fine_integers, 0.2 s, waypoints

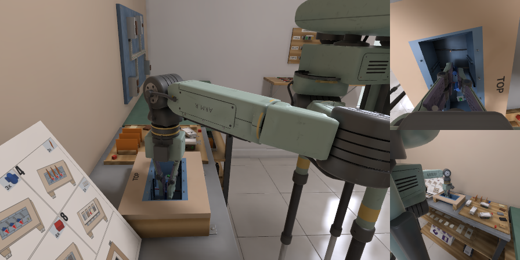R 639 37 43, 0 1 -100, 93 -36 0, 9. Base. Camera 700 553 405, -23 -90 -37, -97 23 2
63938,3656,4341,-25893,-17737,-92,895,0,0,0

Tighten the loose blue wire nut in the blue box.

63903,3516,4340,-29659,-10353,-15,670,0,7,0
